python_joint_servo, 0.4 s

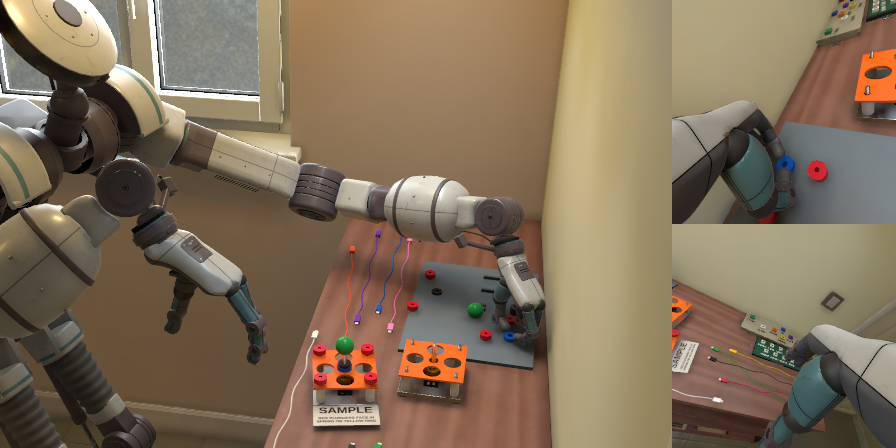R joints 83 66 -30 126 -113 98 -135, 618 -331 319, 0 0 -100, 100 0 0, 119, tips 21 -14 152, 30 130 154, 6 130 155. L joints 81 32 -38 59 68 -67 -24, 938 301 16, -5 -7 -100, -83 56 0, 9, tips 25 -36 133, 26 -75 136, 9 -54 86. Torso joints 466. Base. Camera 1216 -1279 1059, -35 82 -45, 92 40 1
right.servo_j([1.443, 1.143, -0.524, 2.197, -1.965, 1.707, -2.355])
right.gripper.move(0.119)
right.move_thumb(0.021, -0.014, 0.152)
right.move_index(0.030, 0.130, 0.154)
right.move_middle(0.006, 0.130, 0.155)
left.servo_j([1.414, 0.567, -0.666, 1.036, 1.195, -1.178, -0.425])
left.gripper.move(0.009)
left.move_thumb(0.025, -0.036, 0.133)
left.move_index(0.026, -0.075, 0.136)
left.move_middle(0.009, -0.054, 0.086)
torso.move(0.466)
base.move(0.000, 0.000, 0.000)

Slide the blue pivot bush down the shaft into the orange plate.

left.servo_j([1.417, 0.568, -0.665, 1.041, 1.195, -1.183, -0.421])
left.gripper.move(0.006)
left.move_thumb(0.024, -0.037, 0.132)
left.move_index(0.027, -0.072, 0.135)
left.move_middle(0.009, -0.055, 0.084)
